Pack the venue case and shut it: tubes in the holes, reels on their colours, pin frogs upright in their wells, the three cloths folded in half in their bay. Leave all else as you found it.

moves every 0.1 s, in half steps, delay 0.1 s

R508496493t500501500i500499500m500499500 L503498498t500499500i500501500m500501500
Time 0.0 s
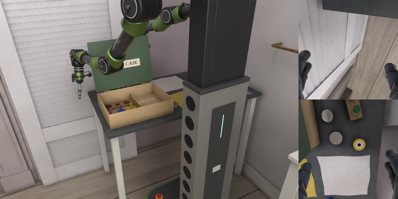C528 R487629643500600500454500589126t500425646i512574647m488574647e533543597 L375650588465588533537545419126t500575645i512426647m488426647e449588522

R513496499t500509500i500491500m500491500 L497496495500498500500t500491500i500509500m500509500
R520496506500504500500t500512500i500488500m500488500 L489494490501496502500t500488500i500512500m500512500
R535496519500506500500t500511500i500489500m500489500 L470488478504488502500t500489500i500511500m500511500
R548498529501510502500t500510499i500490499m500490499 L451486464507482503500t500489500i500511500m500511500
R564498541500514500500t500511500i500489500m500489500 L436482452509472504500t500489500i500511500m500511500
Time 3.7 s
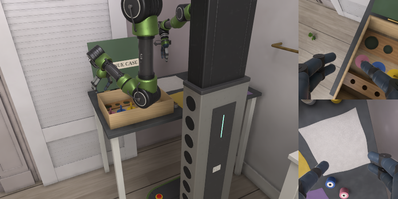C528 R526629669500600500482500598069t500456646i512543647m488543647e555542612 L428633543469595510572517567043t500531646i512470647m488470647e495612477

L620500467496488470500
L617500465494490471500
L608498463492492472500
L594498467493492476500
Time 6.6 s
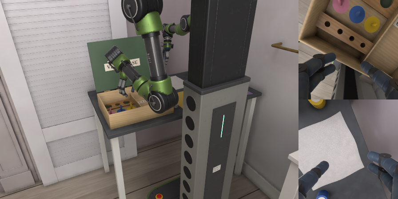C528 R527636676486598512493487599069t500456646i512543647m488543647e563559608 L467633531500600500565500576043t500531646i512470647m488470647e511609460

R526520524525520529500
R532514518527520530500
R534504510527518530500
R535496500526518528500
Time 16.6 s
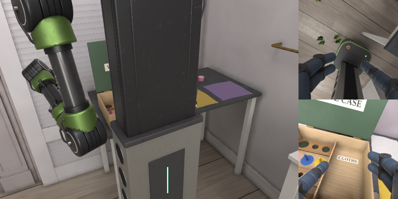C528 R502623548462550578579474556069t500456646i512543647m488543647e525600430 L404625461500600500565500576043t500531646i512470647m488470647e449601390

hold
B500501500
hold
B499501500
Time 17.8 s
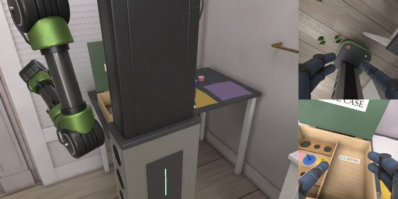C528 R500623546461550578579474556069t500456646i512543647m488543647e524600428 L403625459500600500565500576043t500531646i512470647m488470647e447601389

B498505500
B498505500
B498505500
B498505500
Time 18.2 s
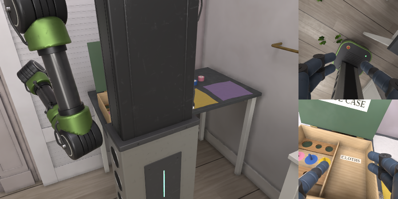C528 R499623545461550578579474556069t500456646i512543647m488543647e522600426 L401625458500600500565500576043t500531646i512470647m488470647e446601387

B498505500
B498505500
B498505500
B498506500
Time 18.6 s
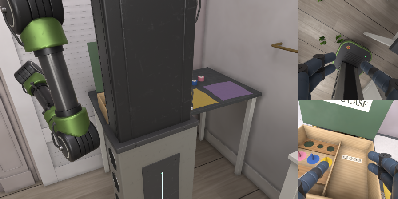C528 R497623543461550578579474556069t500456646i512543647m488543647e521600425 L400625456500600500565500576043t500531646i512470647m488470647e444601385

B498506500
B498505500
B498505501
B498505501
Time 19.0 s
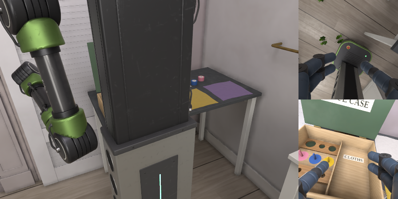C528 R496623541462550578579474556069t500456646i512543647m488543647e519600423 L398625455500600500565500576043t500531646i512470647m488470647e443601384

L500500500 B498505501
B500500500
hold
hold
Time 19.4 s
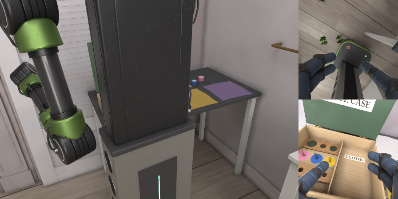C528 R495623540461550578579474556069t500456646i512543647m488543647e519600422 L398625453500600500565500576043t500531646i512470647m488470647e442601382

hold
hold
hold
hold
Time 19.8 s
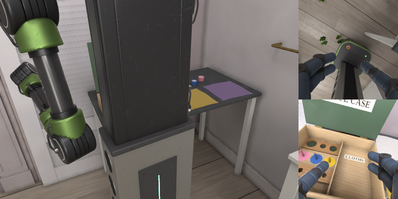C528 R495623541461550578579474556069t500456646i512543647m488543647e519600422 L398625454500600500565500576043t500531646i512470647m488470647e442601383

hold
hold
hold
hold
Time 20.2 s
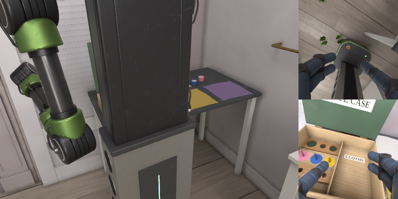C528 R495623541462550578579474556069t500456646i512543647m488543647e519600422 L398625454500600500565500576043t500531646i512470647m488470647e442601383

hold
hold
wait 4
B501497500
B502495500
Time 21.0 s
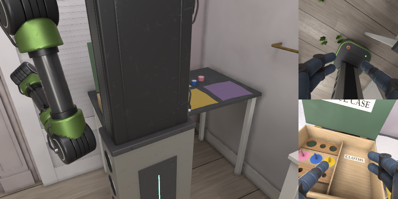C528 R495623541462550578579474556069t500456646i512543647m488543647e519600422 L398625454500600500565500576043t500531646i512470647m488470647e442601383

B502494500
B500500500
B500499500
B502491500
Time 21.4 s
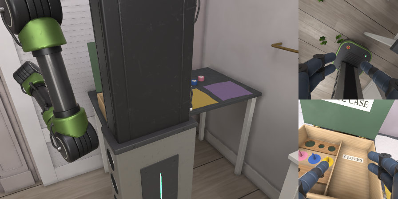C528 R496623542461550578579475556069t500456646i512543647m488543647e520600423 L399625456499600500565501576043t500531646i512470647m488470647e443601384

B505478500
B508467500
B510457500
B512448500
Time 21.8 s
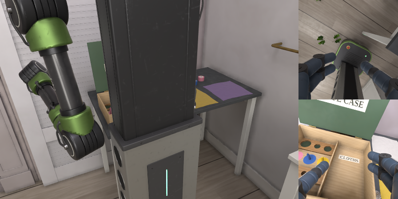C528 R503622547462550578579474556069t500456646i512543647m488543647e525600428 L405625460500600500565500576043t500531646i512470647m488470647e449601389

B514441500
B515436500
B515433500
B515431500
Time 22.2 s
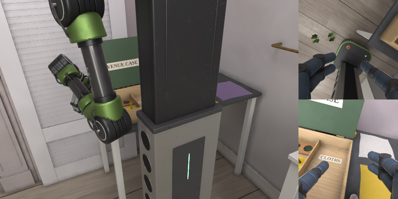C528 R523623564462550578579474556069t500456646i512543647m488543647e544600444 L426625478500600500565500576043t500531646i512470647m488470647e467601404

B516432500
B515435500
B514440500
B512446500
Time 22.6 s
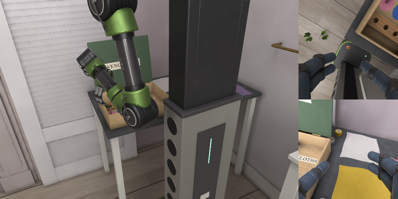C528 R545623583461550578579474556069t500456646i512543647m488543647e566600462 L448625496499600500565501576043t500531646i512470647m488470647e489601423

B511455500
B508465500
B506475500
B503486500
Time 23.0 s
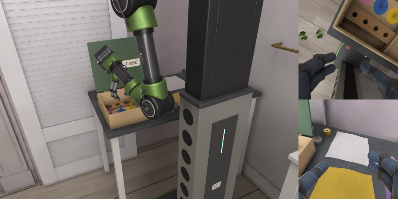C528 R559623595461550578579475556069t500456646i512543647m488543647e581600475 L461625508499600500565501576043t500531646i512470647m488470647e504601436

B503493501
B505492504
B511484508
B517474513
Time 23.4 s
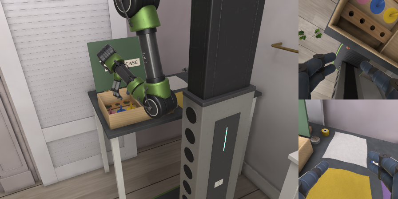C528 R559622597461550578578474556069t500456646i512543647m488543647e584600478 L463625509500600500565500576043t500531646i512470647m488470647e508601439

B524465517
B529458520
B533452523
B536447526
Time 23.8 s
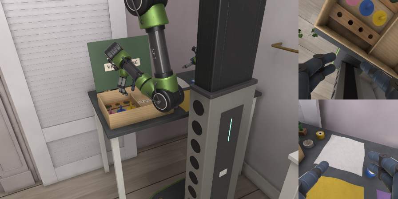C528 R562623614457550575576474560069t500456646i512543647m488543647e591600494 L470625522499600500561500579043t500531646i512470647m488470647e516601451

B538444528
B540442529
B541441529
B540441528
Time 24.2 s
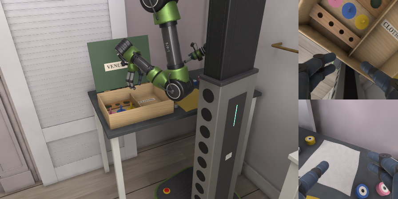C528 R563623639451550572571474566069t500456646i512543647m488543647e601600522 L478625540500600500554500584043t500531646i512470647m488470647e530601473

B538444527
B536448526
B533453524
B528459520
